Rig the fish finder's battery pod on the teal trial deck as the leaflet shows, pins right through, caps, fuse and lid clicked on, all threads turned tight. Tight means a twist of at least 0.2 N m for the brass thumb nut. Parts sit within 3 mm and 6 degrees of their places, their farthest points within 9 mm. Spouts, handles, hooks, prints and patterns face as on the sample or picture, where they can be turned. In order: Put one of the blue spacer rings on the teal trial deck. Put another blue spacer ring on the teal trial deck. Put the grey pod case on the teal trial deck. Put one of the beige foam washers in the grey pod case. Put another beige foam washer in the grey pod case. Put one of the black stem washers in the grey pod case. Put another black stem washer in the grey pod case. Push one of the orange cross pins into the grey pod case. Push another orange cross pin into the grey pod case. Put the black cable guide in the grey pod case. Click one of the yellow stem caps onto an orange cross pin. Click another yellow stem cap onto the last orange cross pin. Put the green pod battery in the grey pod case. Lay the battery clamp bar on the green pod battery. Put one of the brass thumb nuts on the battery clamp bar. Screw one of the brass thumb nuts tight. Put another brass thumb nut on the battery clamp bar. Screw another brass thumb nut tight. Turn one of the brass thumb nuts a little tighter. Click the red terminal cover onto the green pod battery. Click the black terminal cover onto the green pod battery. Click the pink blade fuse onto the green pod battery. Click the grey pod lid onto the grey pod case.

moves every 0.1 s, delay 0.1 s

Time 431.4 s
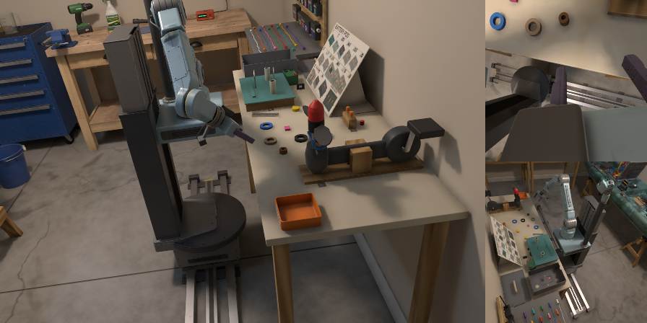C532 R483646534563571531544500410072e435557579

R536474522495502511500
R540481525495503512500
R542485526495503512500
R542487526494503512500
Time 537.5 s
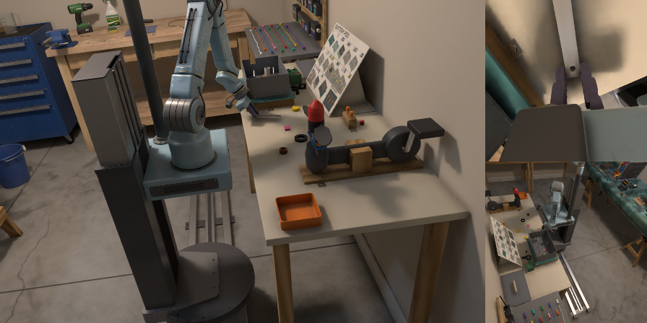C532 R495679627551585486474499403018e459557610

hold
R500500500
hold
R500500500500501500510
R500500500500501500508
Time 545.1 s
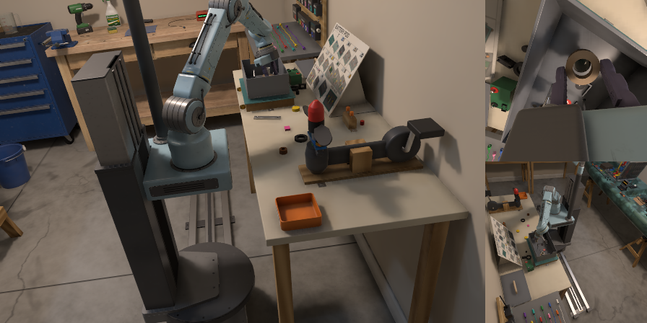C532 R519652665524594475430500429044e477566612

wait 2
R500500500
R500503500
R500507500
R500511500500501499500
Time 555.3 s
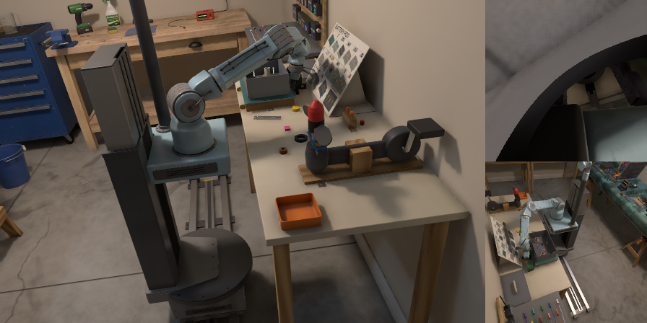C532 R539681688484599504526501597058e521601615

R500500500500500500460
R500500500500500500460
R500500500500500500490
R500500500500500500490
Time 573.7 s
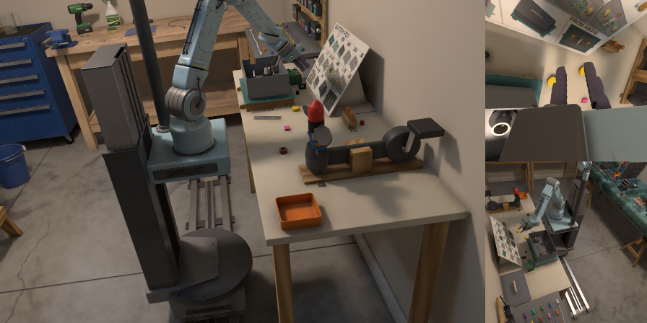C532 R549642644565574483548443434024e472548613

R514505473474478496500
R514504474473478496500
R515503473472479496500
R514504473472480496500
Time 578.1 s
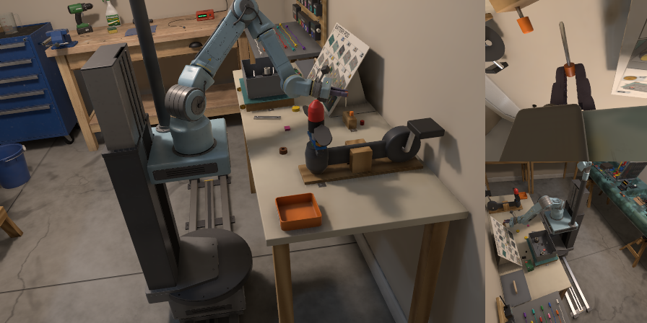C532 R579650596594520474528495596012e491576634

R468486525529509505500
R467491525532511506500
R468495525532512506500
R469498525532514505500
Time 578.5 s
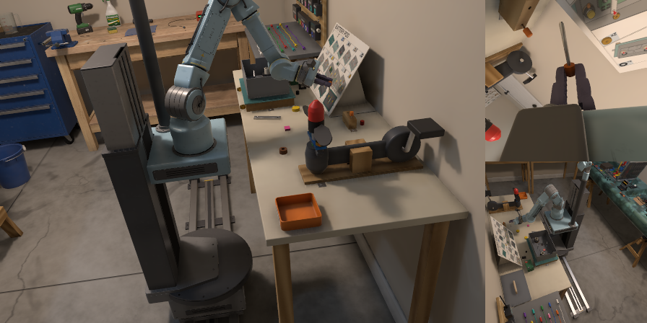C532 R566644607589538473542458581012e477557625

R467498525531516505500e477481486
R467499525529518506500
R467498525529519506500
R468498524528520506500
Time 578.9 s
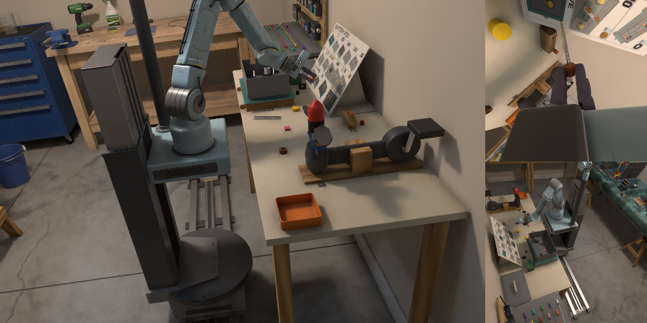C532 R551643618579556474562432541012e467548618

R468498524526522506500
R467499524525524506500
R467499524524525506500
R467498524523526507500
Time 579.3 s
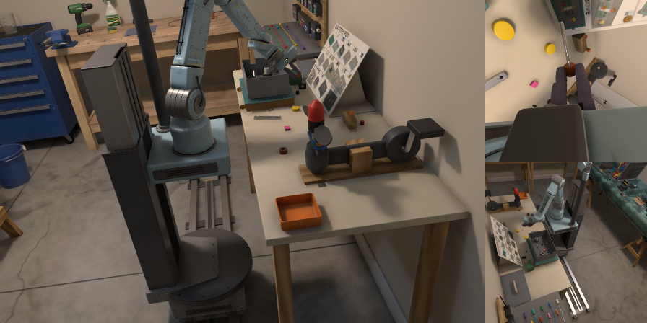C532 R537642629565572475572431489012e461543612

R467498525521527507500
R467497525520528507500
R466497525519529507500
R467498524516530507500
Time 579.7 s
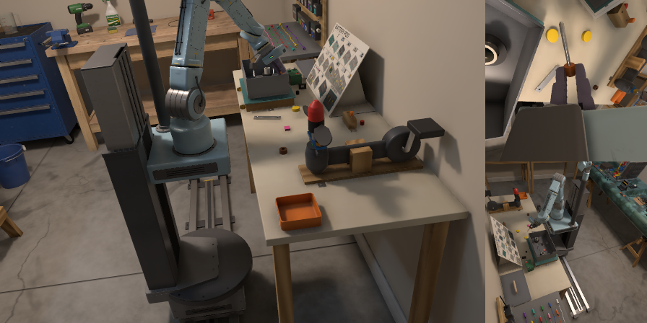C532 R522641641548585478562449440012e458541609

R467498525515531507500
R465499525514532507500
R465502525512531507500
R467508525508525506500
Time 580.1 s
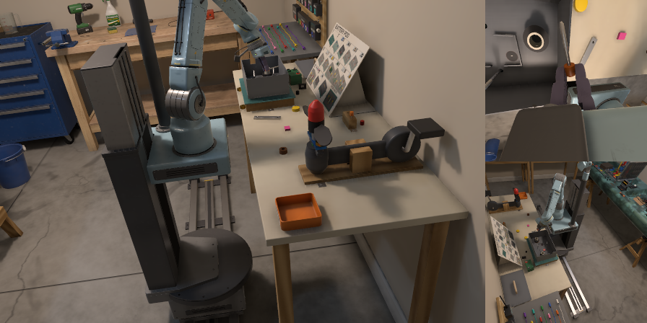C532 R507640652529594480529472409012e456541610

R471514523505517505500
R481517514502510503500
R493517505
R499511501
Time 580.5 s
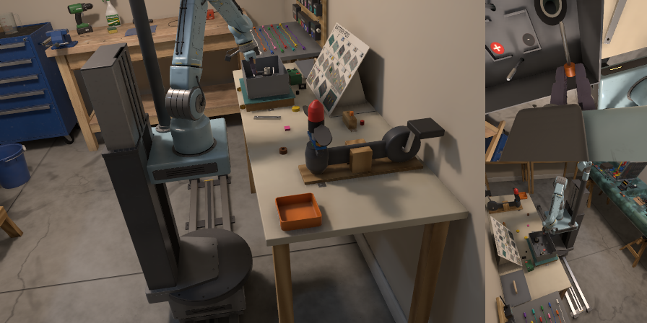C532 R497647660520596481508479403012e455544617

hold
hold
hold
R500508500
R500517500
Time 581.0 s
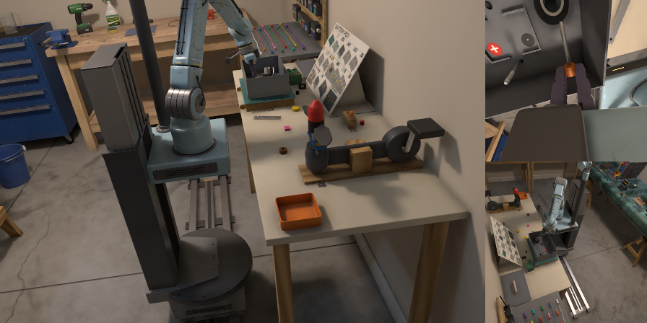C532 R497648661519596481509479403012e456544617

R499525500
R499527499501500500500
R500523500
R501517500
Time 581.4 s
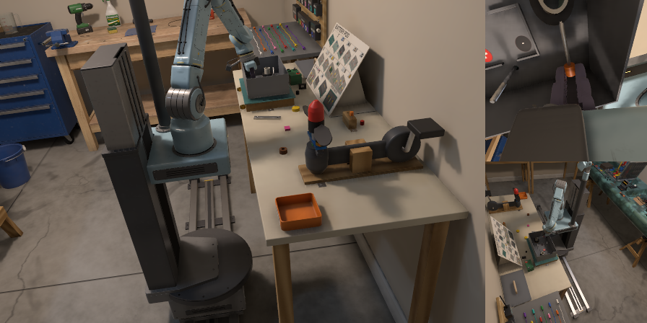C532 R496658660519596481509479403012e458548623

R503509500
R505504500
R507500501
R507500501
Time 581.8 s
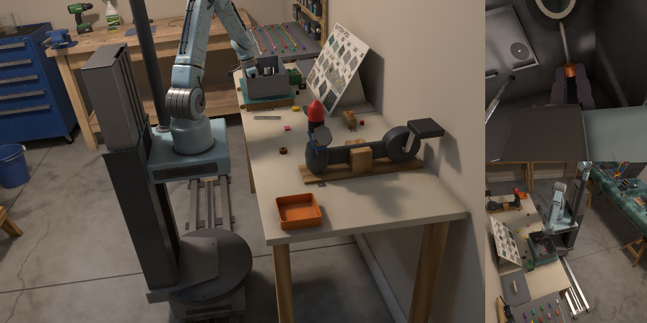C532 R498663660519596481509479403012e460550626

hold
R503500500
hold
hold
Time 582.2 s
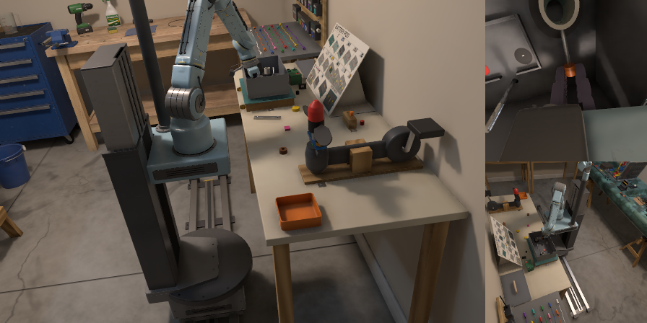C532 R499662661519596481509479403012e460551626

R506500500
R511500501
R514501501
R514501501
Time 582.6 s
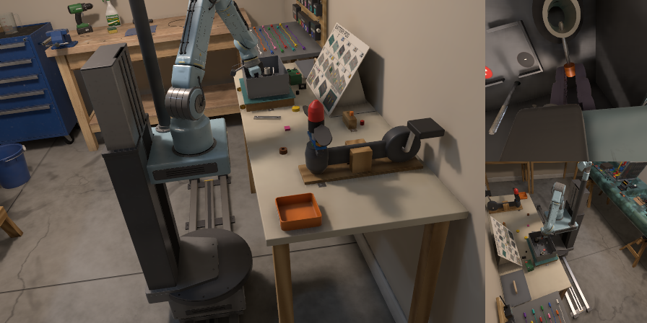C532 R501662661519596481509479403012e462551626

R513500500
R512500500
R509501500
hold
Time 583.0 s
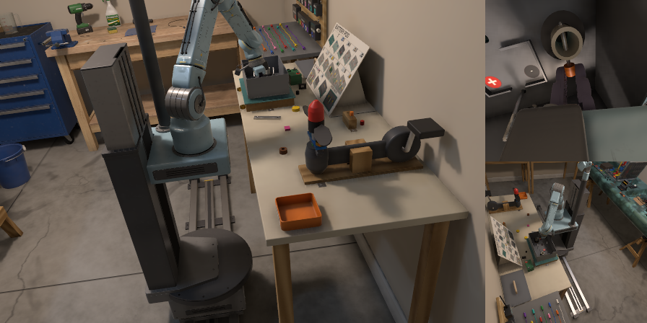C532 R506662661519596481509479403012e464552626

hold
hold
R501500500500500500510
R501500500500500500508
hold
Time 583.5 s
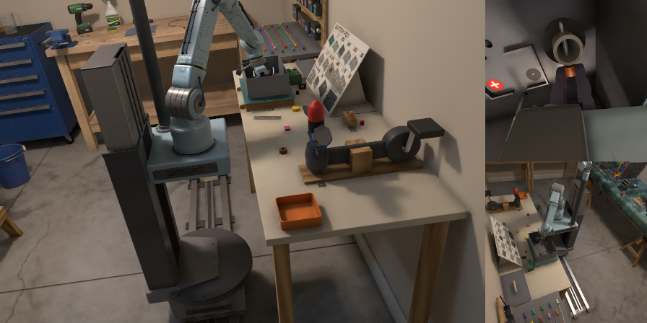C532 R507662661519596482509480402013e465552626

hold
hold
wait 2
R500499502
R500491503
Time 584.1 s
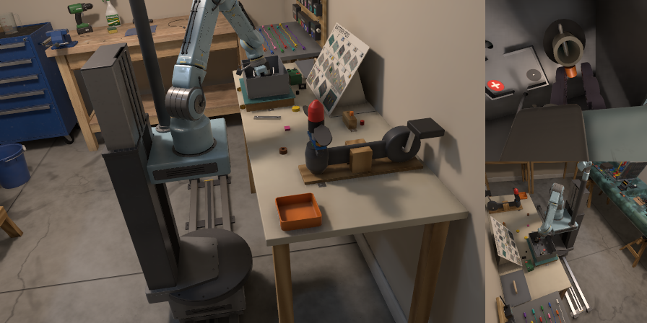C532 R507662661519596482509480402020e465552626

R499479504500502501500
R499465503500507503500
R500458499500514507500
R504459492502522511500
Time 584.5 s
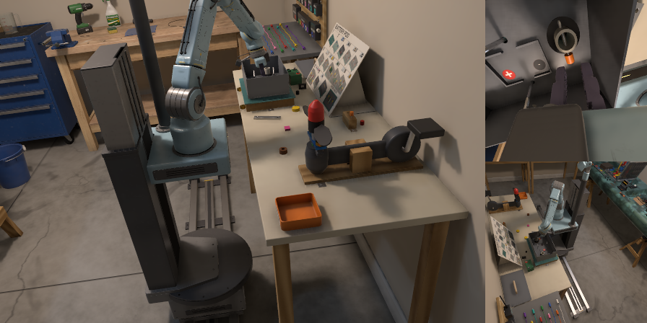C532 R507651663515597480502480402020e463550623

R509467484504528514504
R514480479505530515500
R518491475507531515500
R520500474509532515500
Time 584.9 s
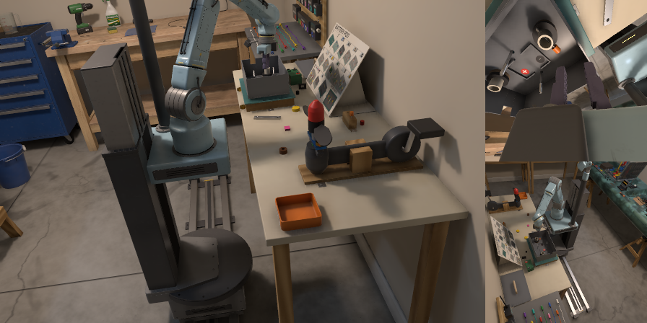C532 R511639655487598487465483408024e467546613

R520504475510532514500
R521507476511531512500
R521508476512531510500
R522508476513531508500
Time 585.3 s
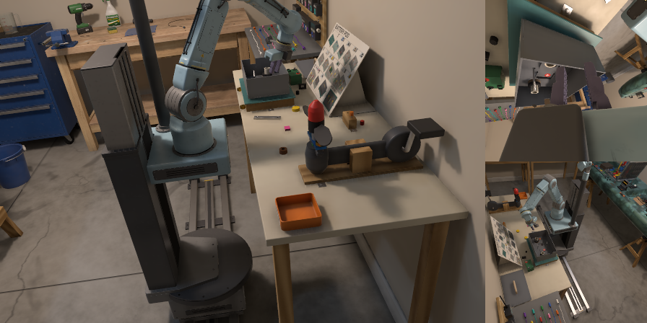C532 R520641644468594514428486432024e477546605

R523508476515531507500
R524508476516531505500
R525507476516532504500
R525506476516532502500
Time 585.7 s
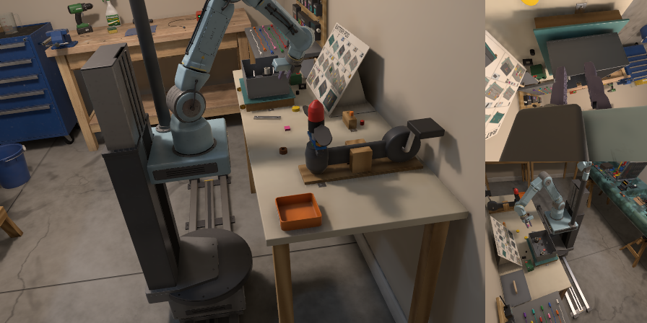C532 R530645633475584549405489471024e483546594

R526507476516531500500
R527507475516532498500e510503481
R527506475516531496500e510504484
R527506474515531494500
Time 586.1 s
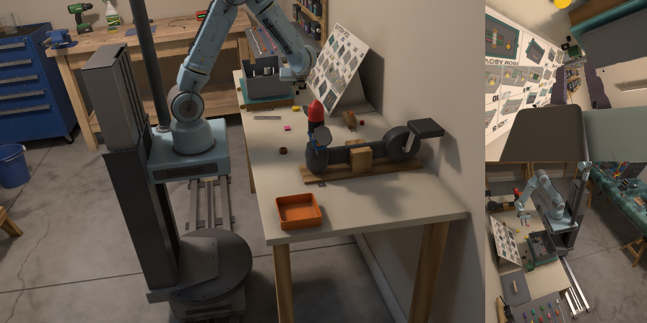C532 R541648622506569572402492516024e488547585

R527506474514530493500
R528506473514531492500
R528506472513531490500
R528506469511532488500
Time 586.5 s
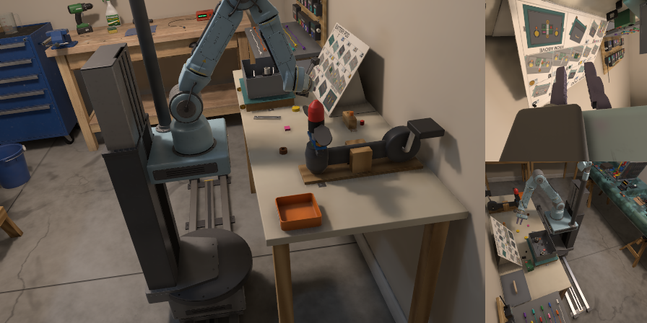C532 R553651610548550572419494558024e494550579

R528506469510532487500
R528507469509532486500
R528509468507532485500
R527513467505531484500
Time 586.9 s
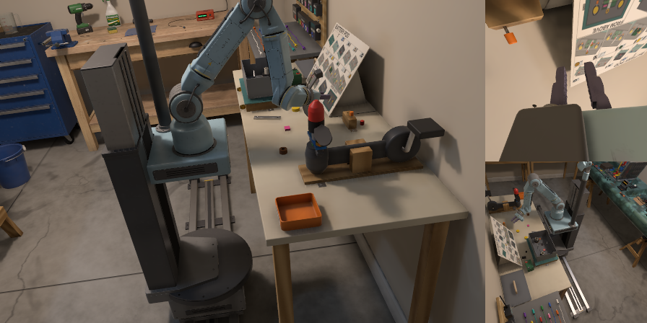C532 R564654596585528545454497589024e503558580

R525518467503529485500
R519523475502522489500e529541519
R512524486501512493500e523537516
R512517495501505496500
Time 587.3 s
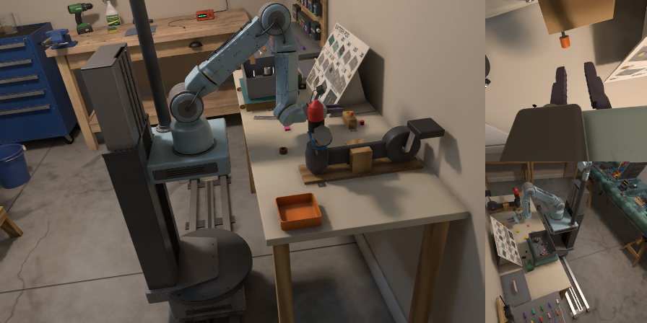C532 R573662583599510511489500599024e517574586

R514509501
R509503502500501500500
hold
hold
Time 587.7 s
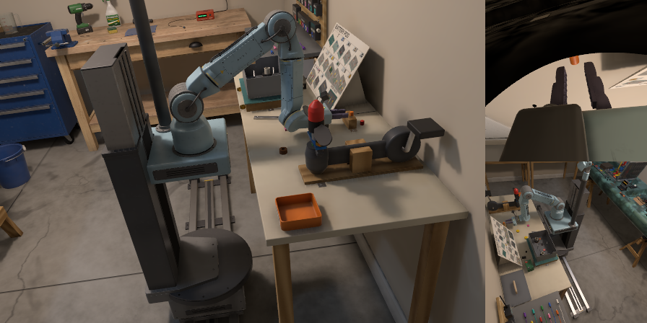C532 R578666582599508508492500600024e521581588

hold
R506500502
R512500504500499499500
R514501503
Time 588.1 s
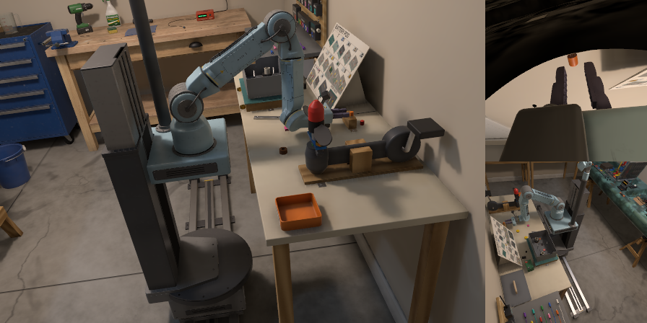C532 R580666583599508508492500600024e521581588

R511501502
R506501501
hold
hold
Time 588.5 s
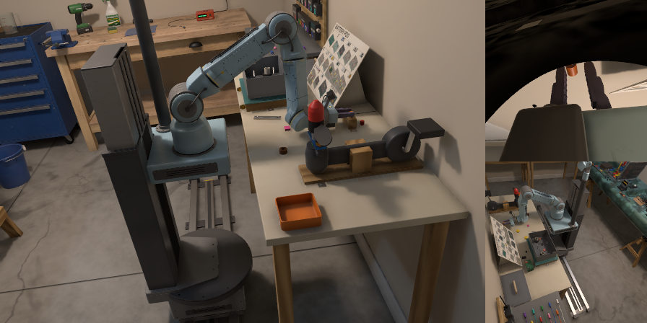C532 R584667583599507509491500600024e522582587

R500500500500500500476
hold
hold
hold
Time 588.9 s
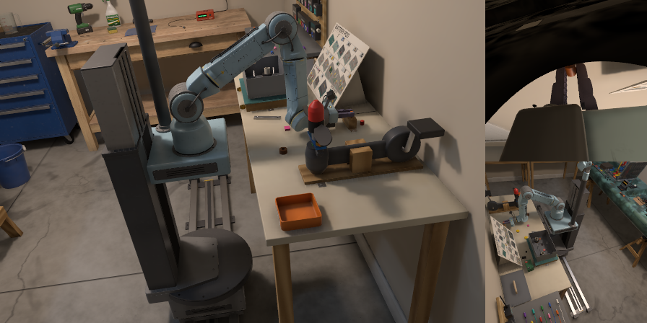C532 R584666584599507509491500600013e522582587

hold
hold
hold
hold
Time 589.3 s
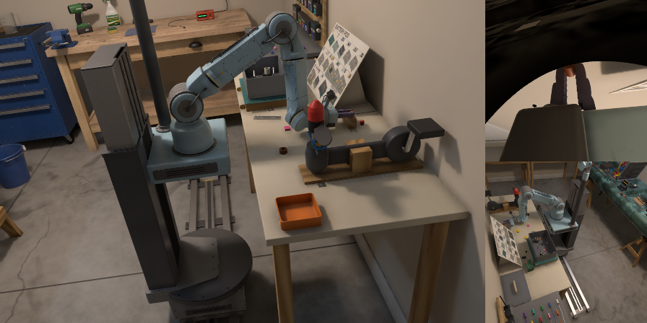C532 R584666584599507509491500600012e522582587

R500490499
R500479499
R499471499
R499468501500500501500
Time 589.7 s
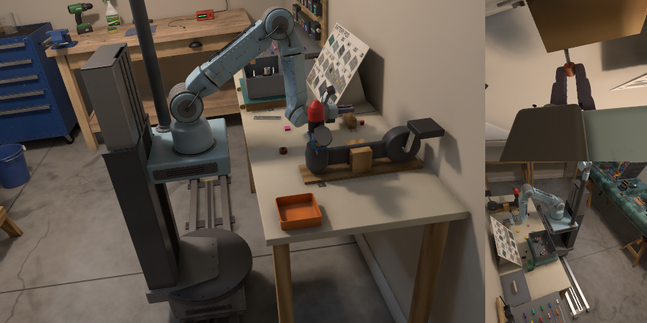C532 R584659583599507509491500600012e517575586

R494464509499496502500
R486463519499492504500
R478470532498485507500
R473478541497477511500
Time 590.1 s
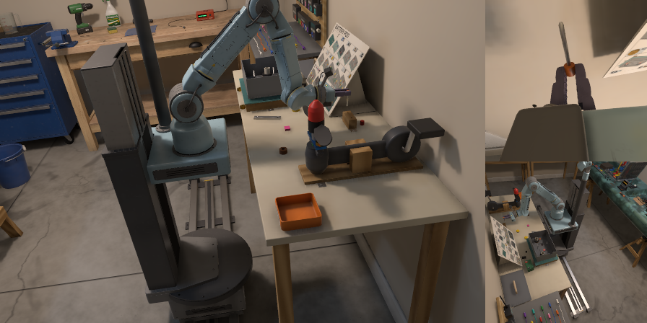C532 R579645589598512517483501598012e508563584

R471486544496472513500
R469492543494469514500
R467496544491468513500
R467497542490468512500
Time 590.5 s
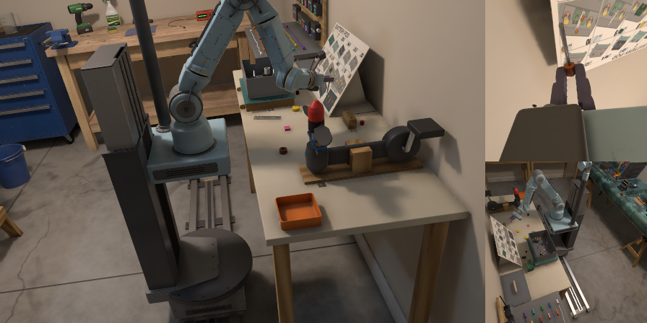C532 R567640608578533553444500583012e493550579

R468497540489469511500
R471498536489472509500e489493494
R471498535488473507500
R473498532488474506500
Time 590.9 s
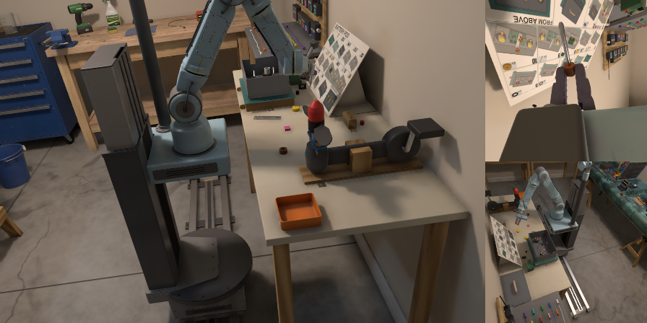C532 R553639625543552573414500550012e486545577

R474498531488475505500
R473498532488474503500e495499520
R471497533487472502500e493500528
R470497534485471501500e493501527
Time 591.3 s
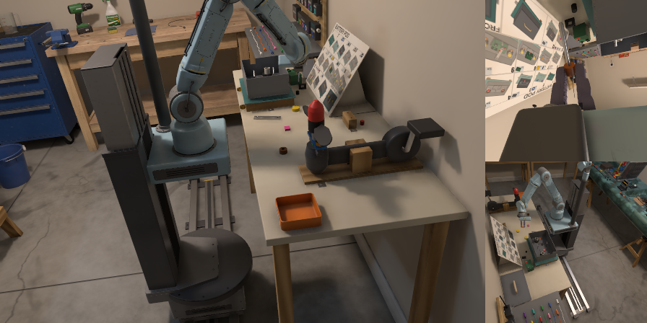C532 R541637640510568573401501513012e483544581

R468497535484470499500e494502526
R468497535484469497500
R468496536484468495500
R469496536485468493500
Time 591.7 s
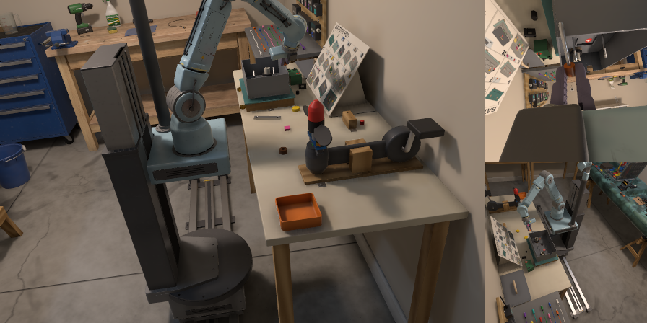C532 R526635657480585549408501462012e480545596

R470496535486468492500
R472496534487469490500
R473496535489469488500
R473495536491468487500
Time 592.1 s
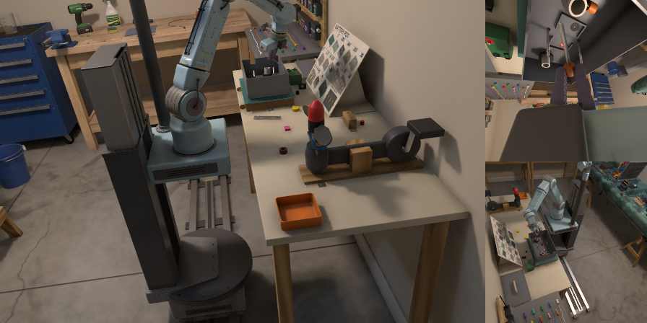C532 R516633671476594523432501427012e477547606

R473495536492468486500
R473496537493469485500
R473498537495470485500
R474504539498472486500
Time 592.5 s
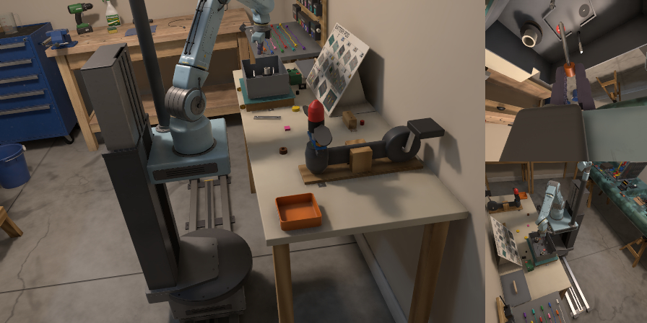C532 R504631688491600503475500403012e471551619

R474511539499476488500
R479522532500483491500
R486532521500490495500
R493532510500496498500
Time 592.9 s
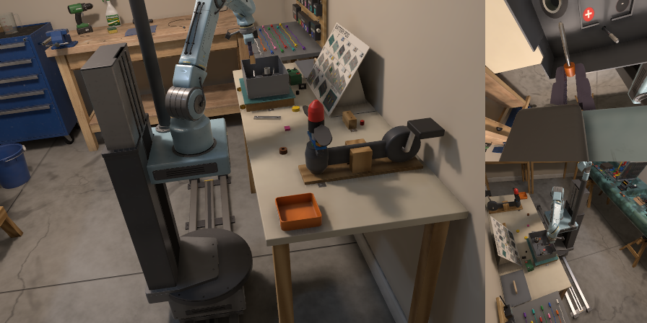C532 R494639703507600500507499400012e465556631

R498526503
R500515499501500500500
R500506499
hold
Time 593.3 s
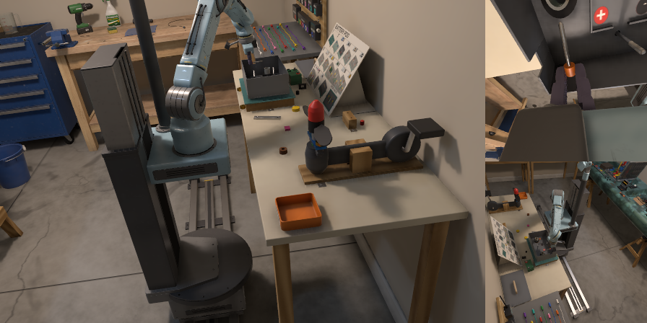C532 R493648705508600501509500400012e465560635

hold
R501508500
R501517500
R500524500
R500527500
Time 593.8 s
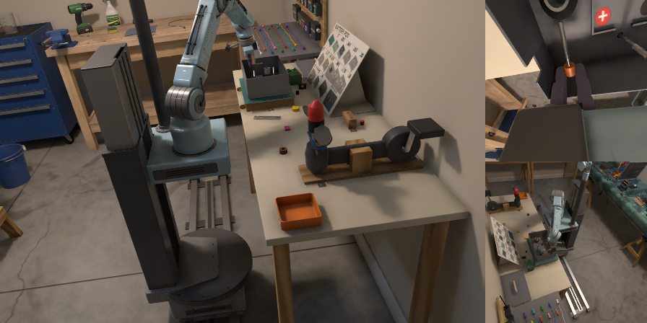C532 R493653705507600501509500400012e466562637

R500523500
R501517500
R503509500
R505503500
